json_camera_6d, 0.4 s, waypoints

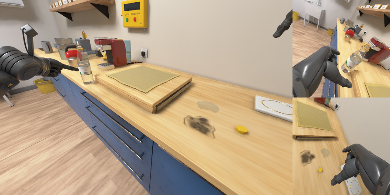R 336 -132 226, -2 85 52, -6 -52 85, 72, tips 15 -12 123, 16 105 124, 7 43 74, -10 40 68, -21 38 62. L -374 -142 522, 39 -5 92, 90 25 -37, 72, tips 15 13 123, 15 -106 124, 6 -43 75, -10 -40 66, -21 -39 60. Head -4 16. Camera 297, 2 -85 -53
{"right": {"position": [0.336, -0.132, 0.226], "rotation": [-0.998, 0.017, -0.065, -0.064, -0.525, 0.849], "gripper": 0.072, "thumb": [0.015, -0.012, 0.123], "index": [0.016, 0.105, 0.124], "middle": [0.007, 0.043, 0.074], "ring": [-0.010, 0.040, 0.068], "little": [-0.021, 0.038, 0.062]}, "left": {"position": [-0.374, -0.142, 0.522], "rotation": [0.210, -0.968, -0.137, 0.896, 0.246, -0.370], "gripper": 0.072, "thumb": [0.015, 0.013, 0.123], "index": [0.015, -0.106, 0.124], "middle": [0.006, -0.043, 0.075], "ring": [-0.010, -0.040, 0.066], "little": [-0.021, -0.039, 0.060]}, "head": [-0.068, 0.279]}

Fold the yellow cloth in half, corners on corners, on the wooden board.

{"right": {"position": [0.327, -0.131, 0.233], "rotation": [-0.999, -0.004, -0.047, -0.038, -0.532, 0.846], "gripper": 0.058, "thumb": [0.015, 0.000, 0.124], "index": [0.016, 0.094, 0.125], "middle": [0.007, 0.043, 0.074], "ring": [-0.010, 0.040, 0.066], "little": [-0.021, 0.039, 0.059]}, "left": {"position": [-0.369, -0.145, 0.524], "rotation": [0.221, -0.966, -0.137, 0.892, 0.257, -0.373], "gripper": 0.052, "thumb": [0.015, -0.005, 0.125], "index": [0.015, -0.094, 0.126], "middle": [0.006, -0.044, 0.075], "ring": [-0.010, -0.040, 0.066], "little": [-0.021, -0.039, 0.060]}, "head": [-0.069, 0.279]}
